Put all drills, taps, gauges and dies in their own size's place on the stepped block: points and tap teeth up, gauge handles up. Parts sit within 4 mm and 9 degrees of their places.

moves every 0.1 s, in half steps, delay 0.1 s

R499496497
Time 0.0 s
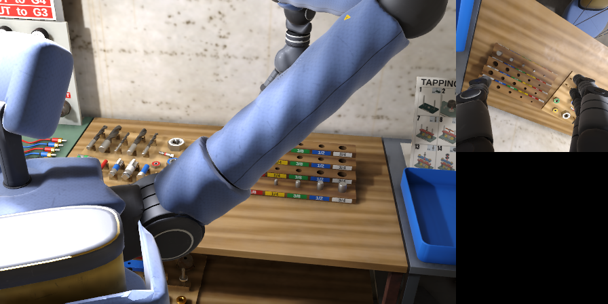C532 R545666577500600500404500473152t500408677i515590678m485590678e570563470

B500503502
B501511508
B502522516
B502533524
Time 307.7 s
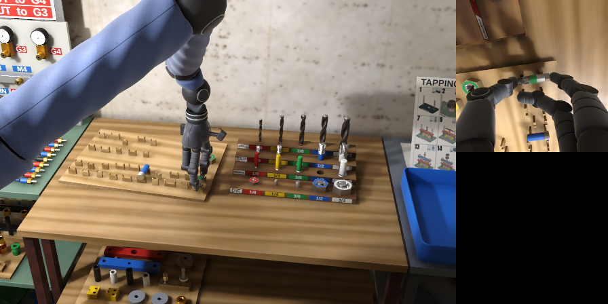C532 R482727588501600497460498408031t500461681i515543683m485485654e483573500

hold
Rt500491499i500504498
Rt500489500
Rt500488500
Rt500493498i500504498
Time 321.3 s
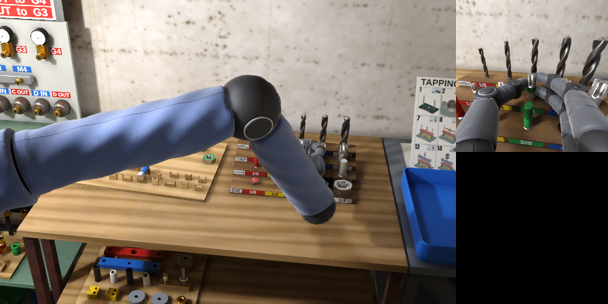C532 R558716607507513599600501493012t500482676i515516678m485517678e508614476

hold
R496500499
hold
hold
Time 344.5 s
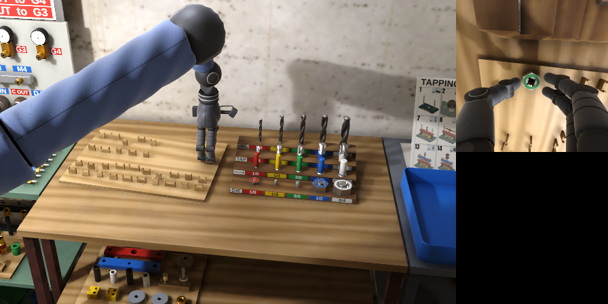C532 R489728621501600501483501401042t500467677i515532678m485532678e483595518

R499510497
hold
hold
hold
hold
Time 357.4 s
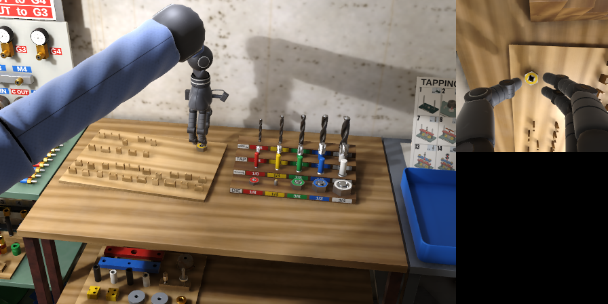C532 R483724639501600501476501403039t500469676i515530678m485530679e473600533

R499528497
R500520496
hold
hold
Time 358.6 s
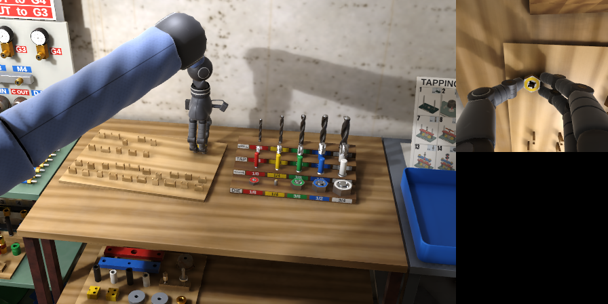C532 R483731639501600501476501403028t500473676i515524678m485523678e473604534

Ri500496500
Ri500495500
Rt500503499i500498499m500497499
Rt500506499i500497499m500495499
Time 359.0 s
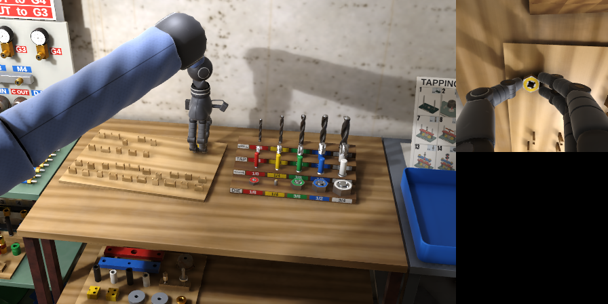C532 R483731639501600501476501403029t500471676i515520678m485525678e473604534

hold
Rt500505499i500497499m500496499
Rt500506499i500496499m500494499
Rt500507498i500495498m500493498
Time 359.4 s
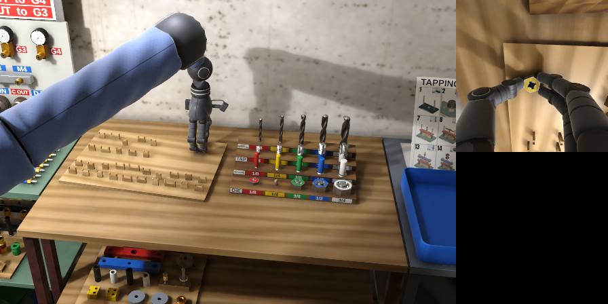C532 R483731639501600501476501403025t500474676i515519677m485523678e473604534

Rt500507498
Rt500509497i500494498m500491497
R500486496m500491498
R499472497
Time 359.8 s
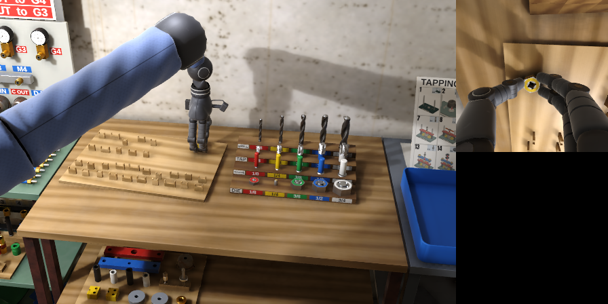C532 R483731639501600501476501403023t500474676i515517677m485523677e473604534

R502452490500496500500t500510497
R506434479500490500500m500491497
R518434458500480500500t500511496i500494498m500489496e499440474
R532456427500466500500t500512496i500493498e502426460
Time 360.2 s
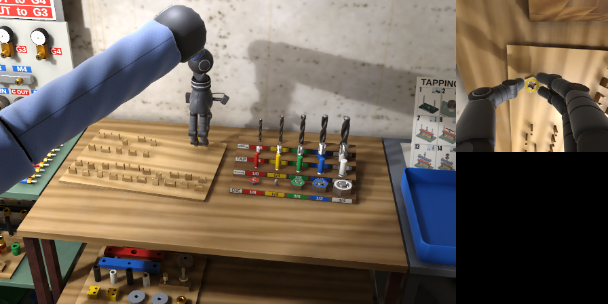C532 R484723637501600501479501402023t500474676i515517677m485522678e473598531

R547474407500456500500t500513496m500488496e509428448
R553482401499452502500
R556486404499450502500
R559490407498448499500
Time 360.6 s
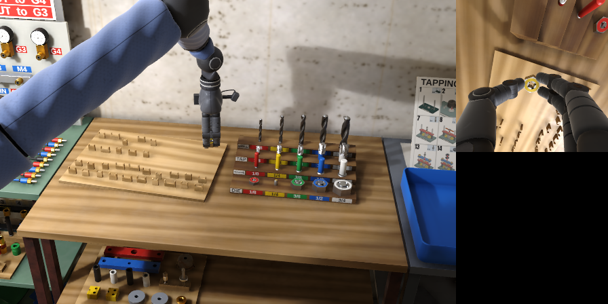C532 R492717620501600501509501400022t500475676i515516677m485522678e475580518

R562490412498444499500
R569490415500440500500
R578490421500436500500
R583492429500432500500
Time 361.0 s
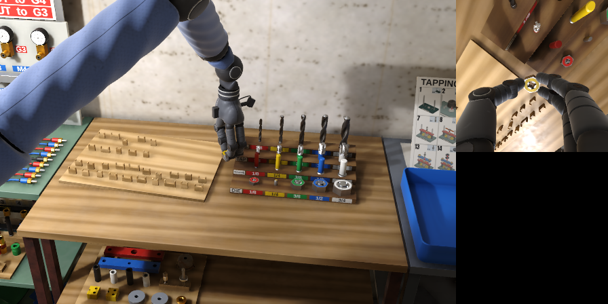C532 R506715601501600501549500413022t500475676i515516677m485522678e476568507

R588496444500428500500
R596500456500426500500
R595506470500428500500e502526529
R587516480500434500500e508542535
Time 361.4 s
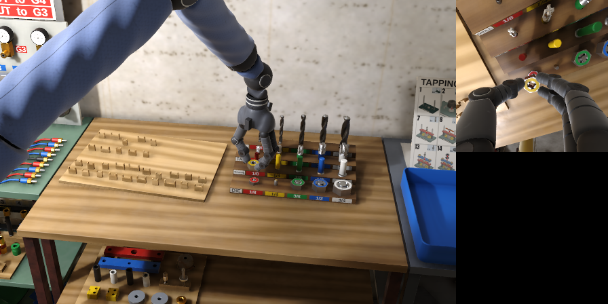C532 R525715589500600501587500450022t500475676i515516677m485522678e473563505

R563524488500452500500
R531530493501476498500
R508522497
R499508497501498498500
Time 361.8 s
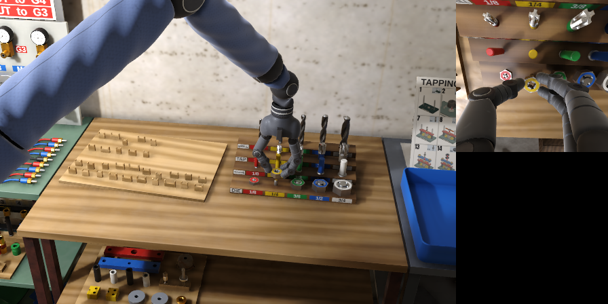C532 R539721586499600500599501484022t500475676i515516677m485522678e474569510

hold
hold
hold
hold
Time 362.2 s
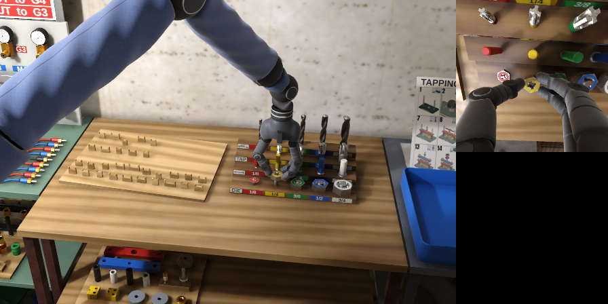C532 R539722586500600501599500485022t500475676i515516677m485522678e474569510

hold
R498498499
hold
R498496499i500495499
hold
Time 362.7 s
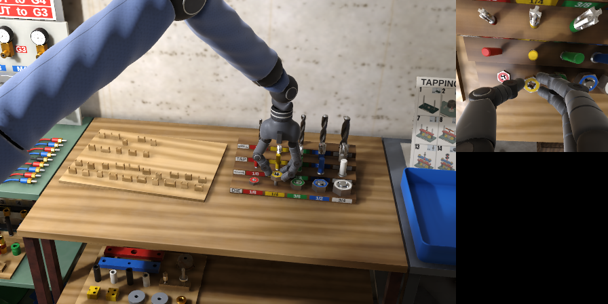C532 R539723586500600501599500485022t500475676i515517677m485522678e474570511

hold
hold
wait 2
R496500499501500498500
R496504499
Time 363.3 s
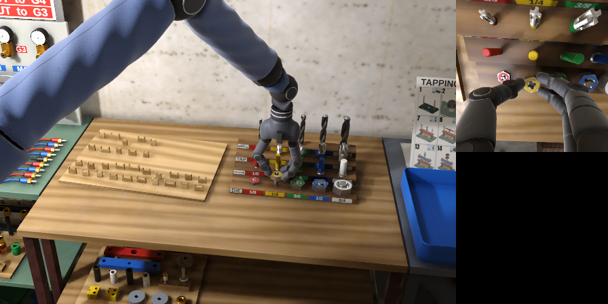C532 R539722587500600501599500485022t500475676i515517678m485522678e474570511

R498506499
R498506499
R499508497
R499508497503500499500
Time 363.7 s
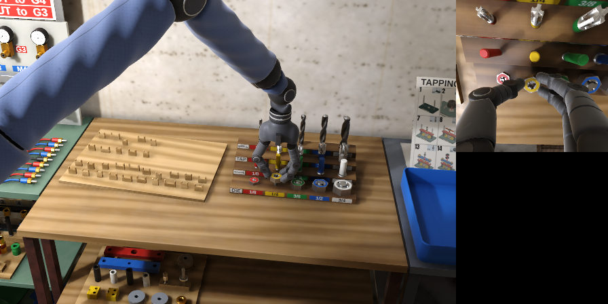C532 R539725587501600501599499485022t500475676i515517678m485522678e474570511

R499512497
R499514497
R499510497
hold
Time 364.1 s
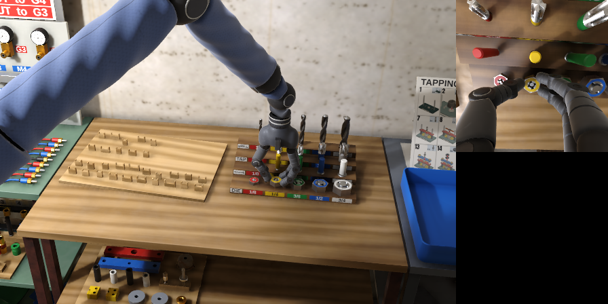C532 R539728587501600502599499485022t500475676i515517678m485522678e475572512

hold
R499496497
Rt500509497i500496499m500490497
Rt500503499i500499499m500497499
Rt500499500i500501500m500501500
Rt500498500i500502500m500502500
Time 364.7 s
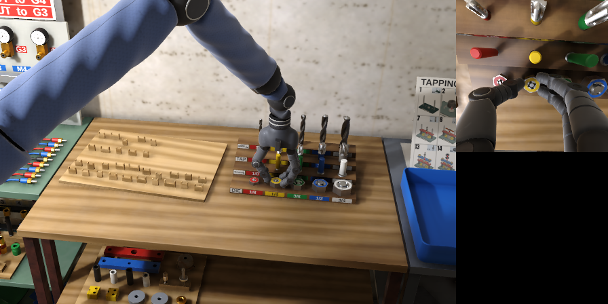C532 R539728587501600502599499485023t500474676i515517678m485522678e476572512

Rt500497500i500503500m500503500
Rt500496500i500505500m500504500
Rt500496500i500510500m500504500
Rt500499500
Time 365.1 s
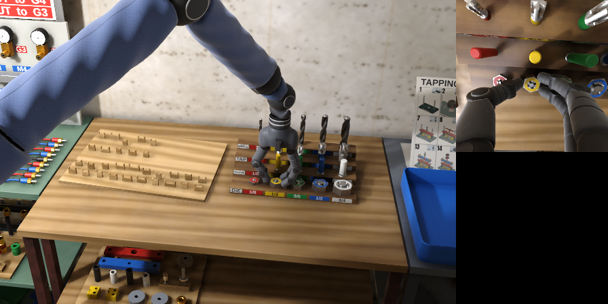C532 R539728587501600502599499485030t500471676i515520678m485526678e476572512

hold
Rm500501500
R498494499
R498480499
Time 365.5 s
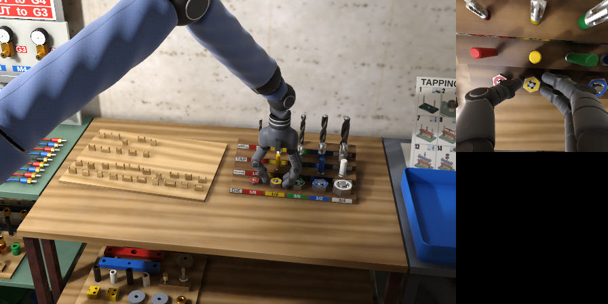C532 R539728587501600502599499485036t500470676i515529678m485528678e476572512

R499464497
R499458497
R499462497
R499478497
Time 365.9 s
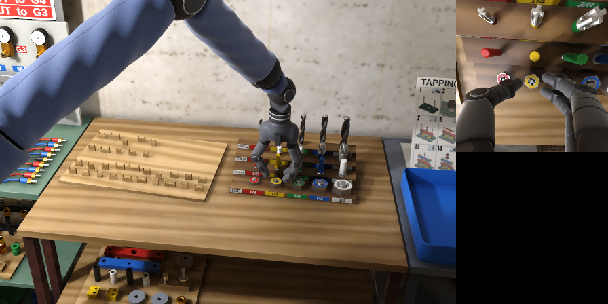C532 R539723587501600502599499485037t500470676i515529678m485529678e474569510

R499492497
hold
hold
R498478493t500495500i500505500m500505500
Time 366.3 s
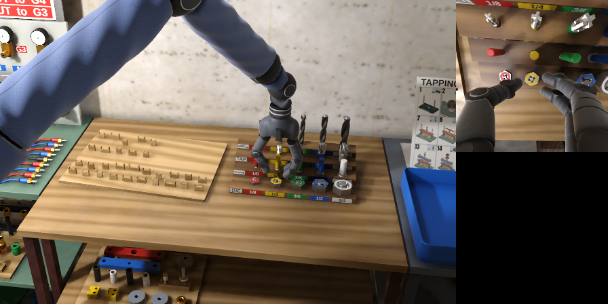C532 R539720587501600502599499485037t500470676i515529678m485529678e473567510

R496458483t500487500i500513500m500513500e501492492
R494444470t500481500i500519500m500519500e497476480
R493442457t500485500e495470474
R493442450e491466473
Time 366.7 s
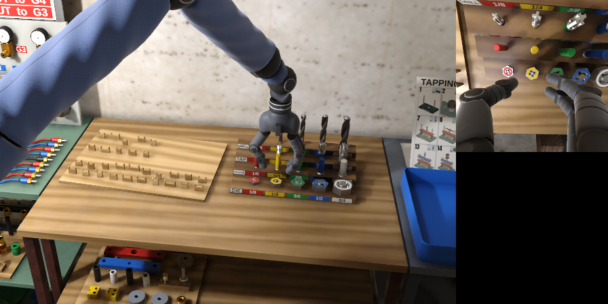C532 R538714584501600502599499485060t500458676i515540678m485540678e472562506

R492444450e491468473
R491446451e491470473
R493448452e490472475
R494456459e492480482
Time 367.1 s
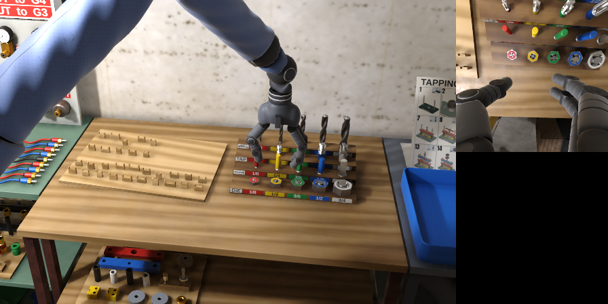C532 R537702573502600502599499485076t500450676i515548678m485548678e468551497

R494466470e495488490
R495482485e502502501
Re505510508
R498498499
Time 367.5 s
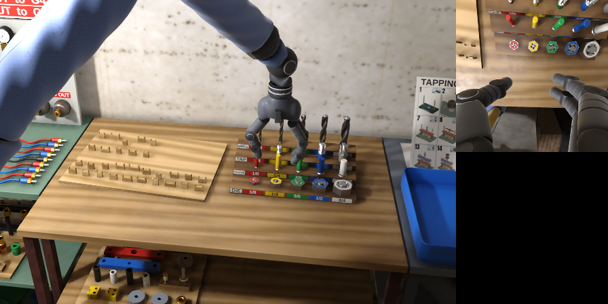C532 R536695567501600502599499485076t500450676i515548678m485548678e466545492

hold
hold
hold
R499496497
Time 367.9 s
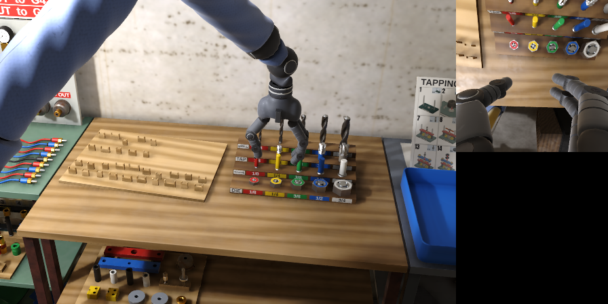C532 R536695567501600502599499485076t500450676i515548678m485548678e466545492

hold
hold
hold
hold
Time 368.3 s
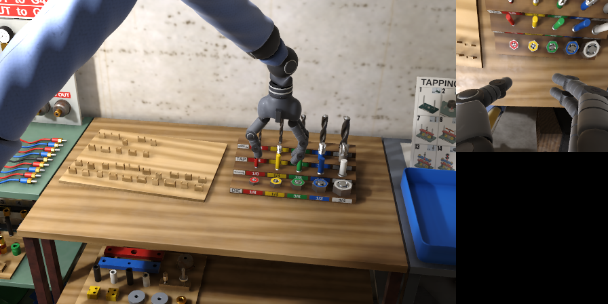C532 R536695567501600502599499485076t500450676i515548678m485548678e466545492

hold
hold
hold
hold
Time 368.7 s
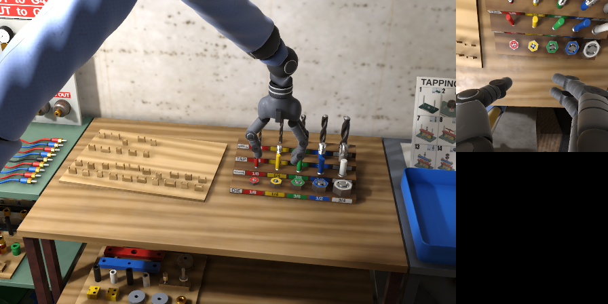C532 R536695567501600502599499485076t500450676i515548678m485548678e466545492

done
